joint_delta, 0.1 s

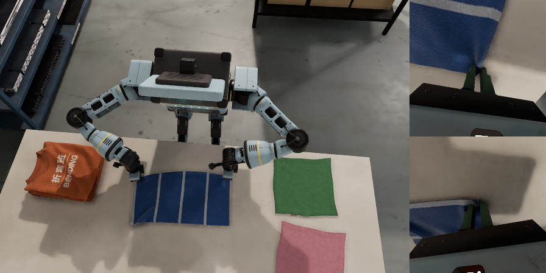R joints 108 58 -98 121 -104 78 -37, 430 -255 835, 6 1 -100, -97 -22 -6, 13. L joints 118 51 -112 132 72 -73 -6, 377 201 835, 7 -1 -100, -100 0 -7, 12. Torso joints 407. Base. Camera 962 190 2418, -45 -7 -89, -11 99 -3

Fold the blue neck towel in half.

R498499499499497498501493 L498501498497502502496494 B500500500
